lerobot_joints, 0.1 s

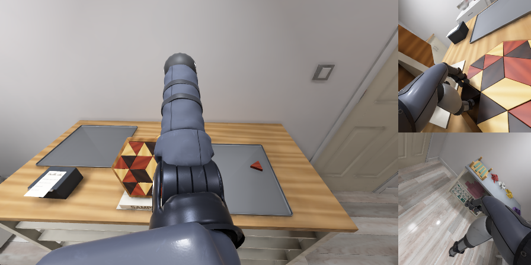R joints 97 38 -56 89 -114 103 -139, 598 -216 414, 0 0 -100, 100 0 0, 96, tips 15 -12 123, 21 106 124, 4 106 125, -13 107 122, -28 104 102. L joints -9 112 -71 89 120 -68 161, 8 649 37, -22 -5 -97, 94 25 -23, 38, tips 15 -19 124, 24 -72 126, 6 -72 126, -10 -41 64, -22 -39 58. Torso joints 710. Base. Head 80 37. Camera 66 85 596, 14 78 -60, 98 -18 0
{"right_j1.pos": 97.0, "right_j2.pos": 38.2, "right_j3.pos": -55.9, "right_j4.pos": 88.7, "right_j5.pos": -114.0, "right_j6.pos": 102.8, "right_j7.pos": -139.3, "right_grip.pos": 100, "right_thumb_x.pos": 15.0, "right_thumb_y.pos": -12.0, "right_thumb_z.pos": 123.1, "right_index_x.pos": 21.1, "right_index_y.pos": 105.6, "right_index_z.pos": 124.2, "right_middle_x.pos": 4.0, "right_middle_y.pos": 106.3, "right_middle_z.pos": 125.3, "right_ring_x.pos": -12.5, "right_ring_y.pos": 106.7, "right_ring_z.pos": 121.6, "right_little_x.pos": -28.1, "right_little_y.pos": 104.4, "right_little_z.pos": 102.2, "left_j1.pos": -9.1, "left_j2.pos": 112.5, "left_j3.pos": -70.7, "left_j4.pos": 89.4, "left_j5.pos": 120.3, "left_j6.pos": -68.2, "left_j7.pos": 160.6, "left_grip.pos": 39, "left_thumb_x.pos": 14.7, "left_thumb_y.pos": -18.9, "left_thumb_z.pos": 124.3, "left_index_x.pos": 24.4, "left_index_y.pos": -71.9, "left_index_z.pos": 126.1, "left_middle_x.pos": 6.0, "left_middle_y.pos": -71.7, "left_middle_z.pos": 125.8, "left_ring_x.pos": -10.1, "left_ring_y.pos": -40.6, "left_ring_z.pos": 64.3, "left_little_x.pos": -21.6, "left_little_y.pos": -39.4, "left_little_z.pos": 57.9, "t1.pos": 710.3, "forward.pos": 0.0, "left.pos": 0.0, "turn_left.pos": 0.0, "pan.pos": 79.7, "tilt.pos": 37.2}

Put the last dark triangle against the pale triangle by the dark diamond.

{"right_j1.pos": 97.0, "right_j2.pos": 38.2, "right_j3.pos": -55.9, "right_j4.pos": 88.7, "right_j5.pos": -114.0, "right_j6.pos": 102.8, "right_j7.pos": -139.2, "right_grip.pos": 100, "right_thumb_x.pos": 14.9, "right_thumb_y.pos": -12.0, "right_thumb_z.pos": 123.1, "right_index_x.pos": 21.1, "right_index_y.pos": 105.6, "right_index_z.pos": 124.3, "right_middle_x.pos": 3.9, "right_middle_y.pos": 106.3, "right_middle_z.pos": 125.3, "right_ring_x.pos": -12.6, "right_ring_y.pos": 106.7, "right_ring_z.pos": 121.6, "right_little_x.pos": -28.2, "right_little_y.pos": 104.3, "right_little_z.pos": 102.2, "left_j1.pos": -9.0, "left_j2.pos": 112.6, "left_j3.pos": -71.0, "left_j4.pos": 89.4, "left_j5.pos": 120.4, "left_j6.pos": -67.9, "left_j7.pos": 160.3, "left_grip.pos": 43, "left_thumb_x.pos": 14.7, "left_thumb_y.pos": -16.4, "left_thumb_z.pos": 124.3, "left_index_x.pos": 24.4, "left_index_y.pos": -74.4, "left_index_z.pos": 126.2, "left_middle_x.pos": 6.1, "left_middle_y.pos": -74.2, "left_middle_z.pos": 125.8, "left_ring_x.pos": -10.1, "left_ring_y.pos": -40.6, "left_ring_z.pos": 63.8, "left_little_x.pos": -21.0, "left_little_y.pos": -39.3, "left_little_z.pos": 57.3, "t1.pos": 710.2, "forward.pos": 0.0, "left.pos": 0.0, "turn_left.pos": 0.0, "pan.pos": 79.7, "tilt.pos": 37.2}
